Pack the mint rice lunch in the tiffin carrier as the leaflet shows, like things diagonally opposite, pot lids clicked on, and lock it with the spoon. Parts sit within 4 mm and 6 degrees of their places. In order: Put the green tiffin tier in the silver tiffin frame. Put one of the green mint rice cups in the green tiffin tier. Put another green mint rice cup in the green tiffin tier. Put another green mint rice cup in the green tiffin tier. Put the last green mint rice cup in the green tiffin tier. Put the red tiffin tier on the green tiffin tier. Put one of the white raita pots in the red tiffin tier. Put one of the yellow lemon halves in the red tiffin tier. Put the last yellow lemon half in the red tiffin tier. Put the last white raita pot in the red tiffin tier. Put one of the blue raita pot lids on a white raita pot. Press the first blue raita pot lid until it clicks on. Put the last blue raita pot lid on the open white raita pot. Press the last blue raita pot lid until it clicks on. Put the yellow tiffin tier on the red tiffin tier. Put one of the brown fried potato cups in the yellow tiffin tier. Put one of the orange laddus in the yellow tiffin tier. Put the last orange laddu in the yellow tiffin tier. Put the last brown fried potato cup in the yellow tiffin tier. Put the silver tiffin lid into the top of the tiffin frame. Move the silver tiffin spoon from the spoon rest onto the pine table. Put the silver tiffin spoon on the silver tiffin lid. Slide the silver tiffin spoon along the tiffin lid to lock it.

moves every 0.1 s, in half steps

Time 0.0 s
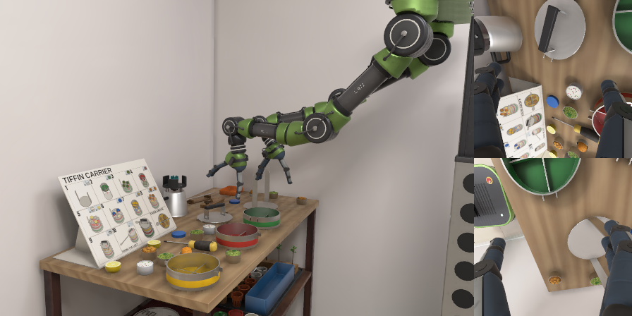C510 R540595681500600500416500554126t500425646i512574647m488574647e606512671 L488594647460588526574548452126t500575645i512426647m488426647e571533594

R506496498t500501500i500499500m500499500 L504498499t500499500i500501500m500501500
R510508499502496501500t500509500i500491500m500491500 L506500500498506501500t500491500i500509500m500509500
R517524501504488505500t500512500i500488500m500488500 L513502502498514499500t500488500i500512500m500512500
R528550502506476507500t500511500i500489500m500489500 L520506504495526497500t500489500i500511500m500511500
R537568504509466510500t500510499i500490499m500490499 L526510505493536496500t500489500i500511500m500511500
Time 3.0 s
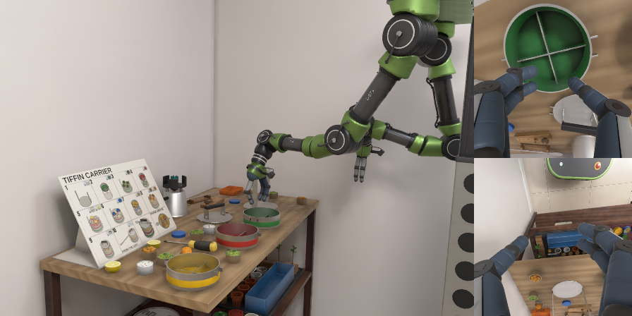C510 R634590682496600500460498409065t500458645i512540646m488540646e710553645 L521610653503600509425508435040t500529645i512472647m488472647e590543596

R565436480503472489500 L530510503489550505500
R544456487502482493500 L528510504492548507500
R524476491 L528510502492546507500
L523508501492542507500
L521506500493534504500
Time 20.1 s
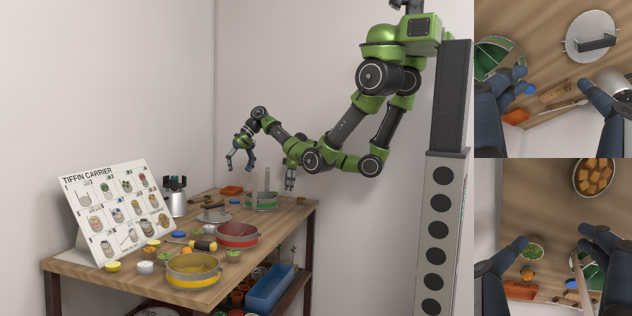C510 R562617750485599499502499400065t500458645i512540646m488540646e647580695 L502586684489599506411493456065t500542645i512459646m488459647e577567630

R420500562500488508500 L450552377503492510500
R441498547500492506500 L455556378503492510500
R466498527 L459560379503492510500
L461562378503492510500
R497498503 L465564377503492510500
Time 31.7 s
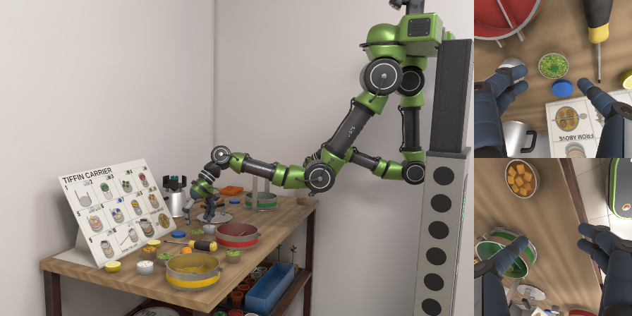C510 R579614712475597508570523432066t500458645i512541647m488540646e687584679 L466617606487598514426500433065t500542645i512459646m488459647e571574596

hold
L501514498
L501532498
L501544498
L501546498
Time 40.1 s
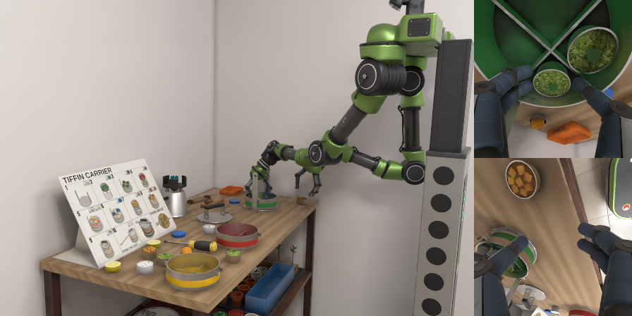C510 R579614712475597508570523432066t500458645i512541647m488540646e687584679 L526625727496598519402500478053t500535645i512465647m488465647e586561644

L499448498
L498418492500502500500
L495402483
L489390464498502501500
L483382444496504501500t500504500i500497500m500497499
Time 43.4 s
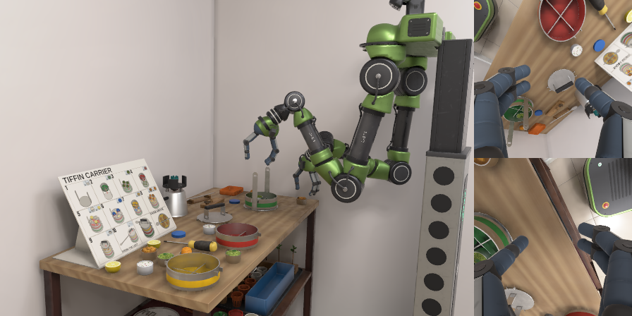C510 R575608688495599512566512425066t500458645i512541647m488540646e669585680 L519563619475597507404477486059t500539645i512463647m488462646e596583597

hold
hold
hold
hold
B500504500
B500511500
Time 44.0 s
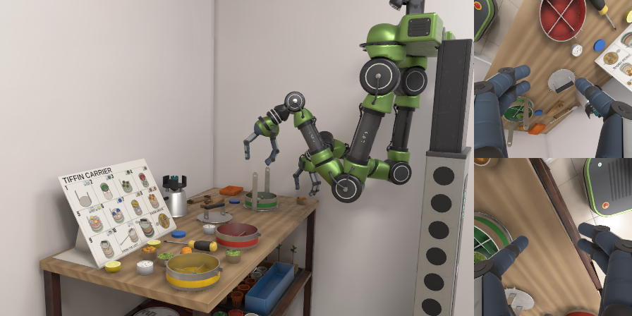C510 R575608688495599511566512425066t500458645i512541647m488540646e669585680 L519563619475597507404477486059t500539645i512463647m488462646e596583597

B501519500
B501527500
B502535500
B502543500
B502549501
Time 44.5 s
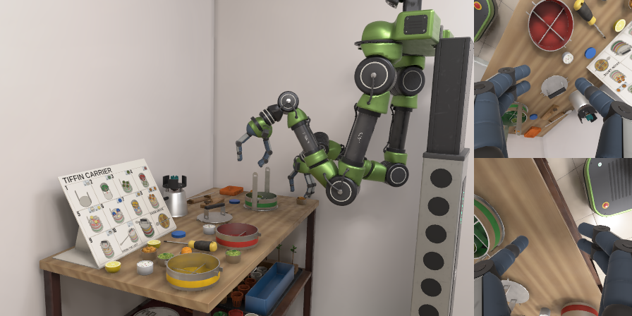C510 R567608676495599511566512425066t500458645i512541647m488540646e660585668 L511563608475597507404477486059t500539645i512463647m488462646e587583585

B502554501
B503559500
B503564500
B503567500
B503569501
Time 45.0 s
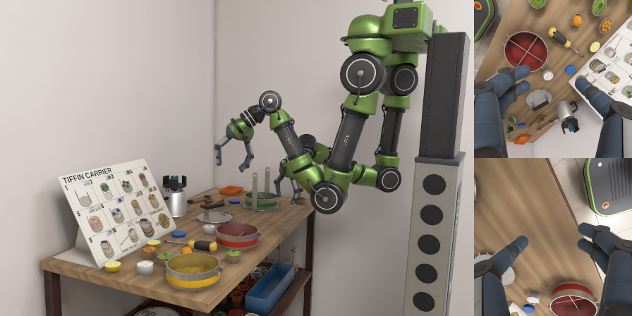C510 R549608651495599511566512426066t500458645i512541647m488540646e642585643 L493563582475597507404477486059t500539645i512463647m488462646e570583559

B503571501
B503572501
B503572500
B503570500
B503568500
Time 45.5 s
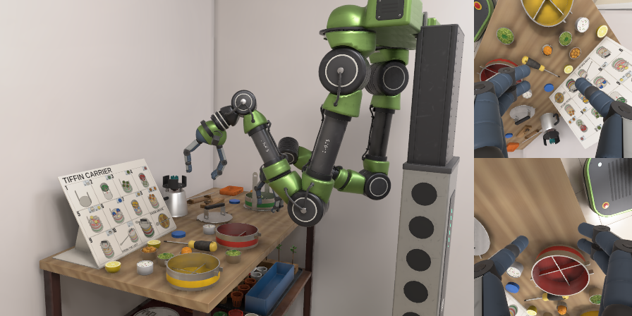C510 R527608620495599512566512426066t500458645i512541647m488540646e621585613 L471564552476597507404477486059t500539645i512463647m488462646e549583529

B503565501
B503561501
B502556501
B502550500
B502544500
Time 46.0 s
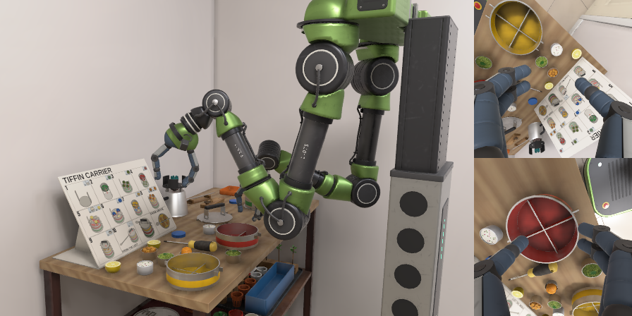C510 R509608595495599512566512426066t500458645i512541647m488540646e604585588 L453564526476597507404477485059t500539645i512463647m488462646e531583504

B502537500
B501530500
B501522500
B501514500
hold
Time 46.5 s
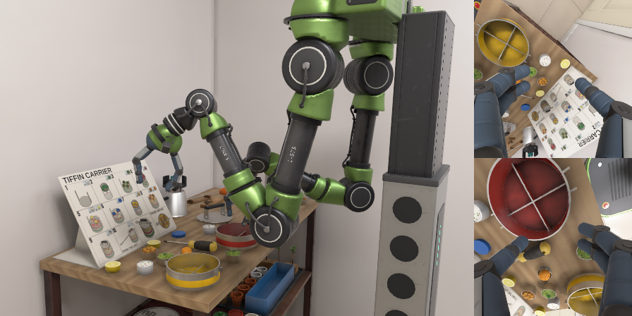C510 R501608583495599512566512426066t500458645i512541647m488540646e595585577 L445564514476597508404477485059t500539645i512463647m488462646e523583493

hold
hold
hold
hold
hold
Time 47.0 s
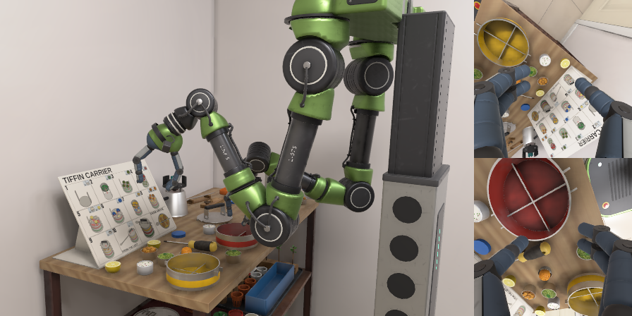C510 R501608584495599511566512426066t500458645i512541647m488540646e595585576 L446563515475597507404477485059t500539645i512463647m488462646e523583493

R496506480501502496500
R492516461502506491500
R488526433502510485500
R482532411501514481500
R481534399500516479500
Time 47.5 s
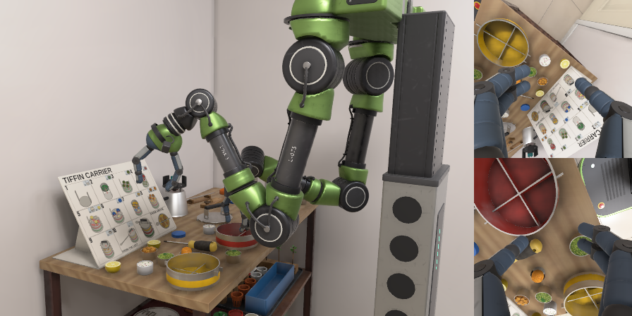C510 R499611575503599512563508423066t500458645i512541647m488540646e588585574 L445564515475597507404477485059t500539645i512463647m488462646e523583492

R481534399500516479500
R485528415501512481500
R490522436500508485500
R495512462
hold
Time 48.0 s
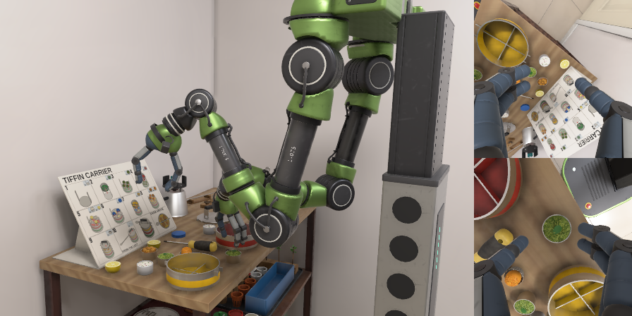C510 R496617559516598512557501418066t500458645i512541647m488540646e576582568 L445564515475597507404477485059t500539645i512463647m488462646e523583492

hold
hold
R502498501500502500500
hold
hold
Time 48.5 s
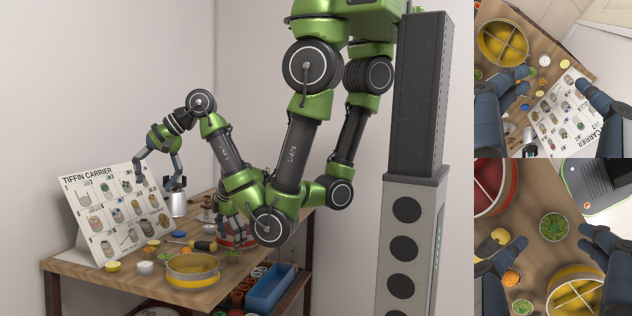C510 R496617558516598512557500418066t500458645i512541647m488540646e575581567 L445564515475597507404477485059t500539645i512463647m488462646e523583492

hold
R502516499498500501500
R504534499
R504546501
R504548501
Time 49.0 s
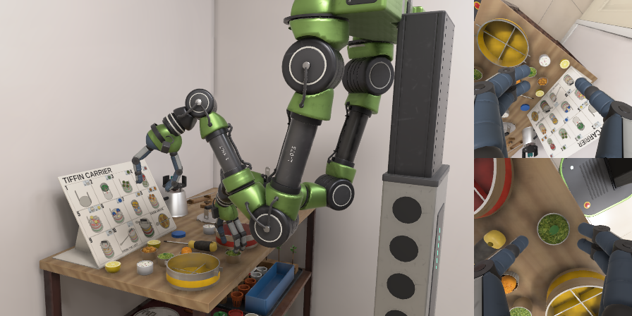C510 R496622558516598511556500417066t500458645i512541647m488540646e576582568 L445564515475597507404477485059t500539645i512463647m488462646e523583492

R502544501
R502540501
R502526499
hold
hold
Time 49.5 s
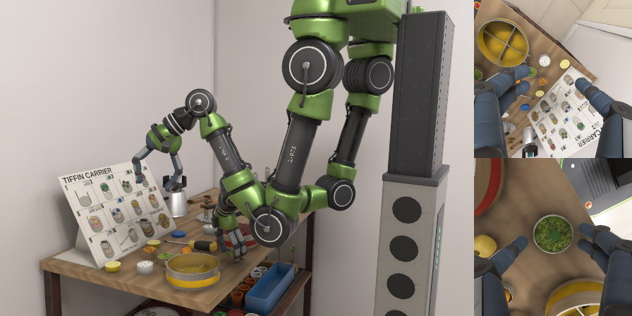C510 R496629558516598511556500417066t500458645i512541647m488540646e577582568 L445564515475597507404477485059t500539645i512463647m488462646e523583492

Rt500504500i500496500m500496500
Rt500512500i500488500m500488500
Rt500512500
Rt500512500i500488500m500488500
Rt500502500i500498500m500499500
Rt500503499i500496499m500499500
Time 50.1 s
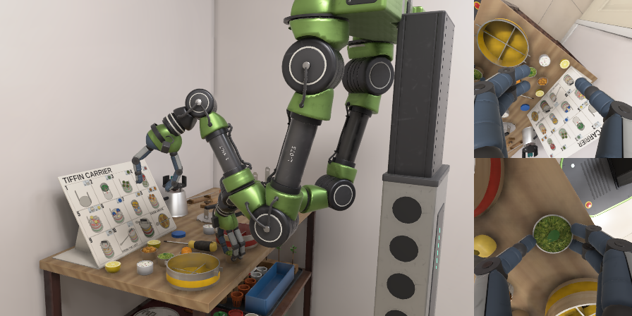C510 R496629558516598511556500417044t500469646i512531647m488528646e577582568 L445564515475597507404477485059t500539645i512463647m488462646e523583492

Rt500506498i500493498m500498499
Rt500508498m500496499
Rt500509498i500490498m500495499
hold
hold
R502478501
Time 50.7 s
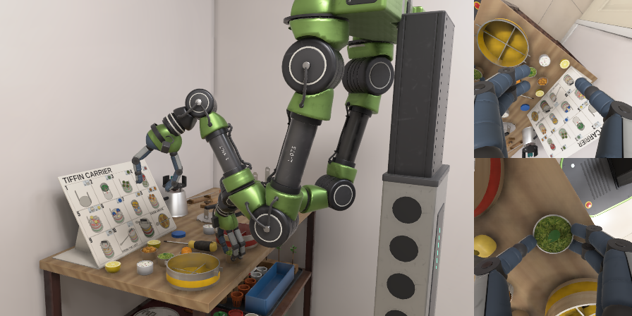C510 R496629558516598511556500417042t500470645i512531647m488527646e577582568 L445564515475597507404477485059t500539645i512463647m488462646e523583492

R504456507
R512430526500502500500
R522420552500506500500
R533424582500510500500
R540434607500512500500
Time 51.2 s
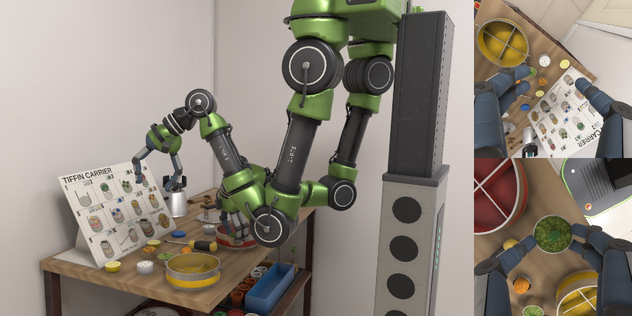C510 R499615566516598510554500416042t500470645i512531647m488527646e579582570 L445564515476597507404477485059t500539645i512463647m488462646e523583492

R546448622500512500500
R548458628500512500500
R549466630502514499500
R549472631502514499500
R549478631502514499500
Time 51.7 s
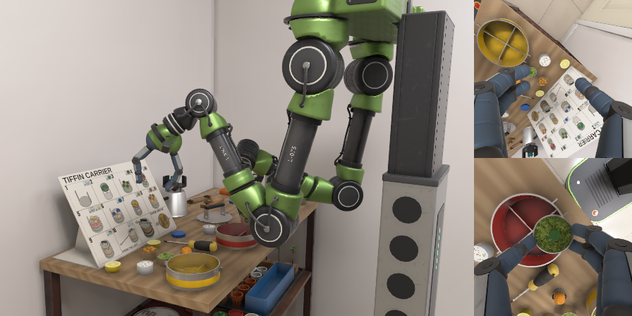C510 R509608593517598508546499411042t500470645i512531647m488527646e587584576 L445564515475597507404477485059t500539645i512463647m488462646e523583492

R548482634502512499500
R548486634502512499500
R548488634502512499500
R548490634500512500500
R546492634500512500500
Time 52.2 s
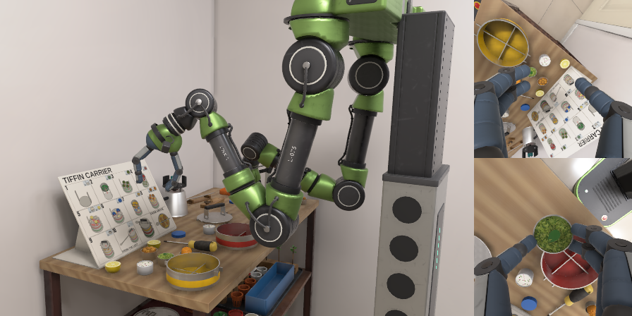C510 R518605620518598506538499407042t500470645i512531647m488527646e591585579 L445564515475597507404477485059t500539645i512463647m488462646e523583492

R544496635502512499500
R544496635502510499500
R542498636502510499500
R540500636502510499500
R540500636502510499500
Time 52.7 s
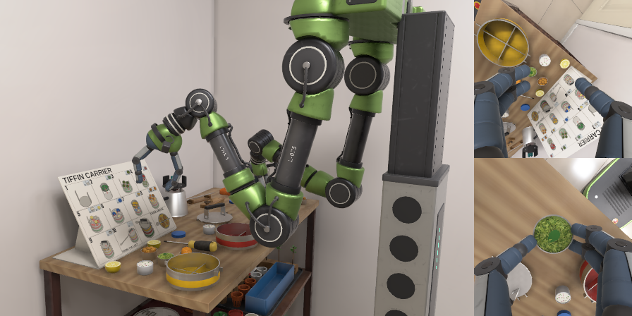C510 R527605647519598504530499405042t500470645i512531647m488527646e589584584 L445564515475597507404477485059t500539645i512463647m488462646e523583492

R538502637502510499500
R536502637502508501500
R533504638502508501500
R531504639
R529504640502506499500
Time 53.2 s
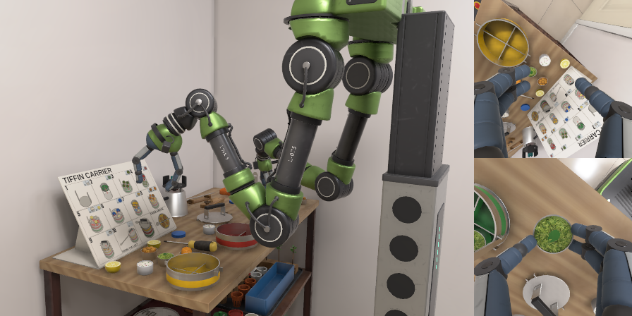C510 R535606676519598504525499403042t500470645i512531647m488527646e584582595 L445563515475597507404477485059t500539645i512463647m488462646e523583492

R524504639502506499500
R520506638
R516506639
R510504639
R505502636
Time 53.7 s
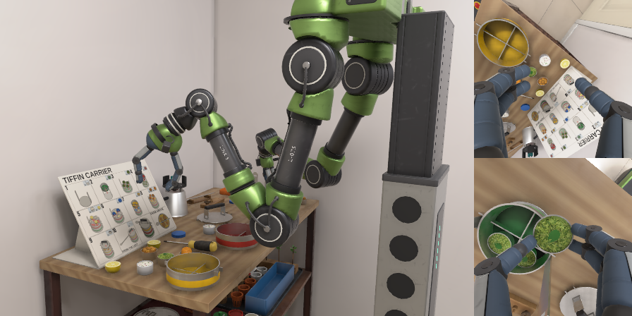C510 R539607705519598503522499403042t500470645i512531647m488526646e577575613 L446563515475597507404477485059t500539645i512463647m488462646e523583492

R498502626
R493500604
R492500578
R493498546
hold
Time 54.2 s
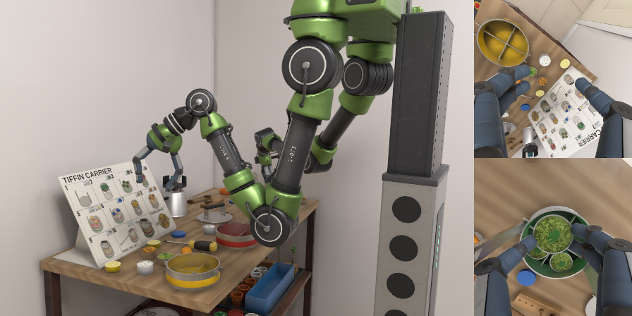C510 R538608723519598503522499403042t500470645i512531647m488526646e573565628 L446563515475597507404477486059t500539645i512463647m488462646e523583492

hold
hold
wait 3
R499498496
R498496494
hold
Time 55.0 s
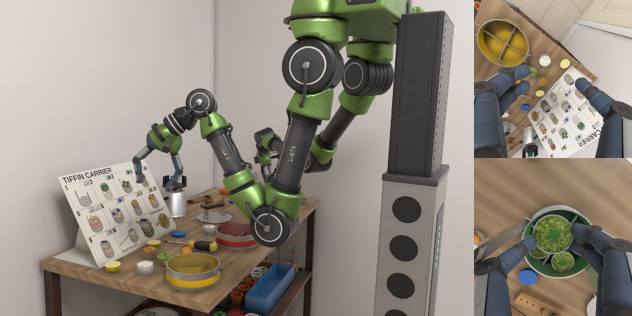C510 R538608723519598504523500403042t500470645i512531647m488526646e572565629 L446563515475597507404477485059t500539645i512463647m488462646e523583492

R499496496
hold
hold
R502516499
R504534499
R503550497
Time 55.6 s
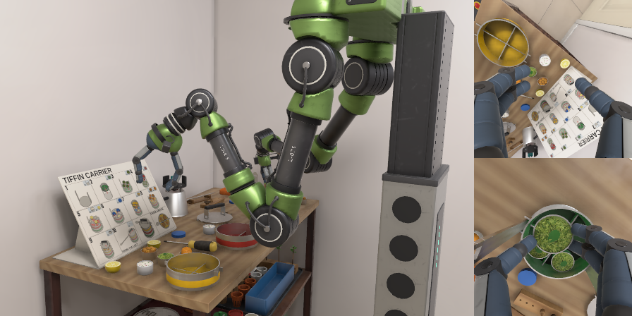C510 R537610723519598504523499403042t500470645i512531647m488526646e572565628 L446563515475597507404477485059t500539645i512463647m488462646e523583492

R503556497
R501556498
R501556498502498499500
R501548498
R501540498t500506499i500492498
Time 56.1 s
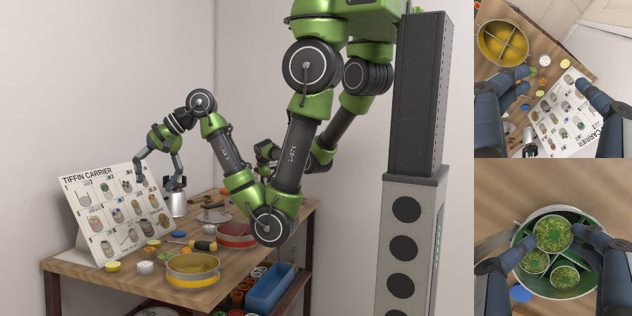C510 R538622723520598504523500403042t500470645i512531647m488526646e573566628 L446563515475597507404477485059t500539645i512463647m488462646e523583492

R501524498t500502500i500497500m500499500
Rt500499500i500501500m500501500
Rt500498500i500502500m500502500
Rt500497500i500503500m500504500
hold
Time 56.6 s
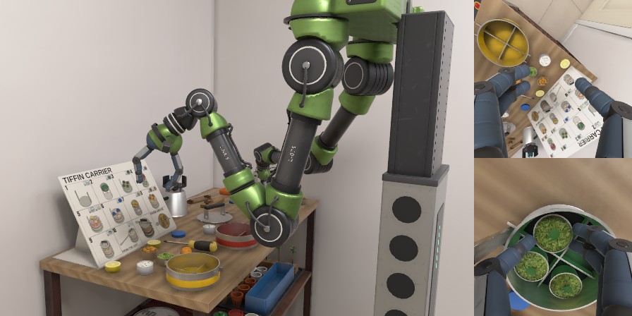C510 R538625723519598505523500403046t500468645i512533647m488528646e573566628 L446563515475597507404477485059t500539645i512463647m488462646e523583492

Rm500503500
Rt500499500i500500499m500503501
Rt500499500
Rm500502500
hold
Rm500501500
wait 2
R501474498 L502520501499498504500
R501450498 L505542503500498508500
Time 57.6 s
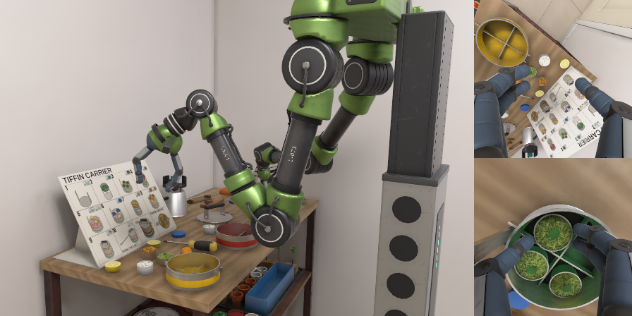C510 R538624723519598505523500403051t500466645i512534646m488533647e573566628 L445565515474596507404476485059t500539645i512463647m488462646e523583492

R504436493 L512572505500496513500
R508438483498502501500 L521590502503494518500
R515446458 L534600496504494522500
R519452432496504501500t500495500i500504500m500504500 L544600487507496525500
R521458400496502501500t500492500i500507500m500508500 L552590478509498524500
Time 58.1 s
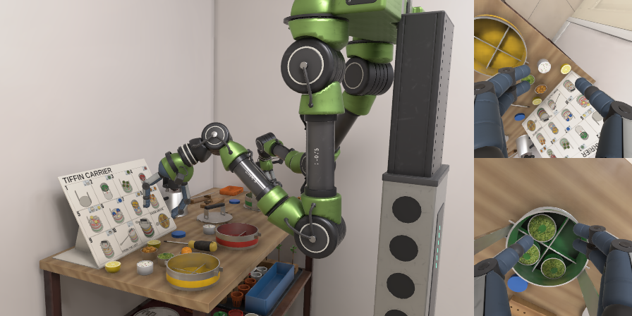C510 R540612716519598503522499402055t500463645i512536646m488535647e575569624 L450583515462592508409464481059t500539645i512462647m488462646e548585480

R514458379496500501500m500507500 L552578472511500522500
R501460364494496500500 L544560472511500517500
R487464358494494500500 L533544478508500512500
R475470359494490500500 L521526486
R465474360494488500500 L510512493503500503500
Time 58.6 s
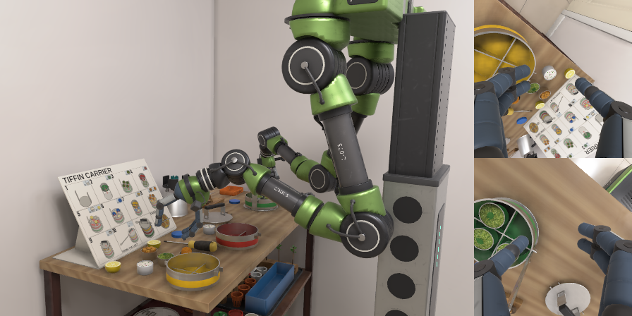C510 R538605689518598501526497403065t500458645i512541646m488541647e580578607 L458593511453587513413456479059t500539645i512462647m488462646e571579468

R457478362494486500500
R449480363494484500500
R443484365494482500500
R438486366494480500500
R434490369494478500500
